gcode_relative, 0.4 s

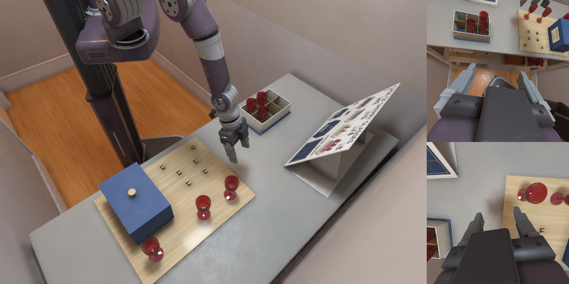R 391 -497 139, 24 -23 -94, -68 -73 0, 68. L 318 8 301, 22 -65 -73, -90 -43 11, 94. Base. Camera 226 -984 845, 9 61 -79, 99 -13 1

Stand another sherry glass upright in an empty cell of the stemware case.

T1 G91 G1 X-37.5 Y-65.2 Z0.4 A-0.4 B-0.4 C-8.6 S68.4
